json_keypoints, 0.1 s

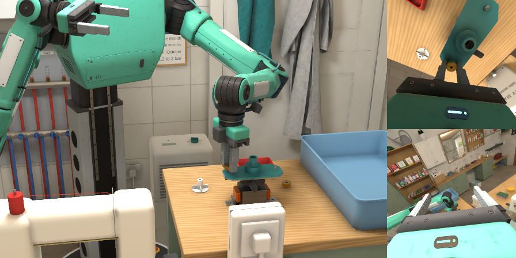R 500 -167 504, 73 68 -7, 67 -72 -17, 110. L 627 87 117, 0 0 -100, 100 -6 1, 26. Base. Camera 1683 -672 733, -79 48 -37, 52 85 0
{"right": {"points": [413.2, -249.5, 512.7, 456.8, -120.2, 515.3, 543.6, -214.4, 492.8]}, "left": {"points": [626.3, 87.1, 236.6, 649.7, 85.2, 116.7, 604.2, 88.0, 116.5]}, "base": [0.0, 0.0, 0.000]}

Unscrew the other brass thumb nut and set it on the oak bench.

{"right": {"points": [412.7, -249.6, 512.9, 456.4, -120.3, 515.4, 543.1, -214.5, 493.0]}, "left": {"points": [625.3, 86.9, 236.4, 635.8, 86.6, 116.4, 615.6, 85.9, 116.4]}, "base": [0.2, -0.1, 0.000]}
